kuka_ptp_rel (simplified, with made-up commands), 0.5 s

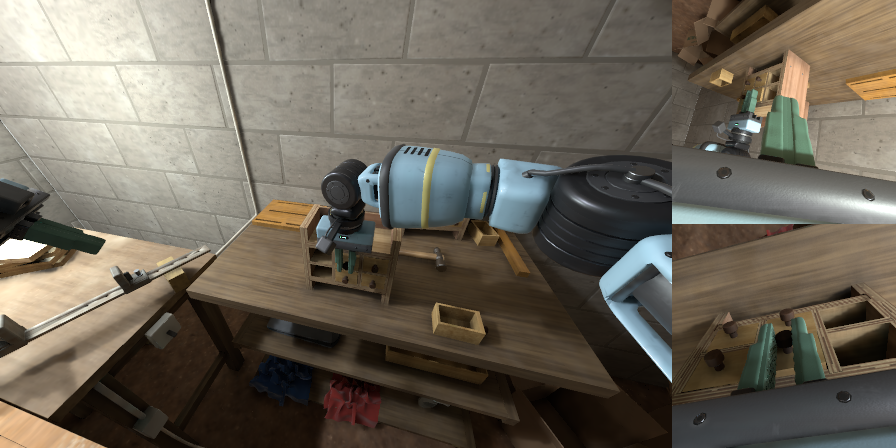R joints 130 10 -106 74 104 -81 76, 569 -31 958, 4 -2 -100, 25 97 -1, 15. L joints 72 63 -7 100 108 -99 -36, 478 373 1105, 26 -66 -71, 93 36 0, 0. Torso joints 407. Base. Head -1 35. Camera 202 -2 1330, 82 -2 -57, -2 -100 0

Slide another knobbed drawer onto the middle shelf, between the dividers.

R: PTP_REL {A1 -0.25, A2 -0.22, A3 0.09, A4 -1.21, A5 -0.04, A6 -0.22, A7 -0.91}
R: GRIP(12.3)
